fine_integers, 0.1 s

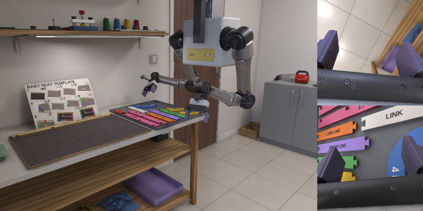R 107 -496 129, 74 38 -55, 14 -90 -42, 94. L 301 165 114, 43 15 -89, 32 -95 0, 94. Base. Camera 1231 954 513, -62 -74 -26, -76 65 -1
10698,-49590,12922,-24306,717,-11432,9400,30079,16466,11402,-29441,-4817,-7046,9400,0,0,0

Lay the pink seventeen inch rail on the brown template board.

10683,-49598,12875,-24309,725,-11427,9400,30073,16464,11412,-29440,-4815,-7046,9400,150,-1,-256
